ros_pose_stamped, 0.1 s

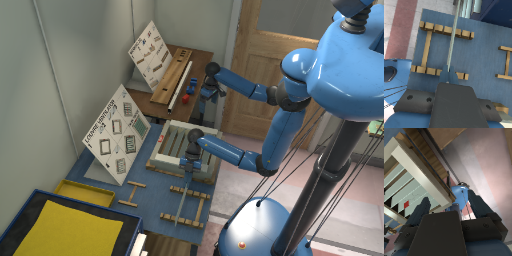R 538 -7 182, 0 0 -100, 0 -100 0, 94. L 349 391 82, -21 47 -86, 91 41 0, 3. Base. Camera -147 1104 1292, 41 -58 -70, -78 -62 6
right_pose: {position: {x: 0.5377, y: -0.0072, z: 0.1825}, orientation: {x: 1.000, y: 0.000, z: 0.000, w: 0.000}}
right_gripper: {position: 0.0940}
left_pose: {position: {x: 0.3494, y: 0.3915, z: 0.0823}, orientation: {x: -0.522, y: -0.810, z: -0.145, w: 0.225}}
left_gripper: {position: 0.0033}
base: {forward: 0.0000, left: 0.0000, turn_left: 0.000}

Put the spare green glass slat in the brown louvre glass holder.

left_pose: {position: {x: 0.3501, y: 0.3909, z: 0.0751}, orientation: {x: -0.523, y: -0.812, z: -0.142, w: 0.217}}
left_gripper: {position: 0.0004}
base: {forward: 0.0000, left: 0.0001, turn_left: 0.000}
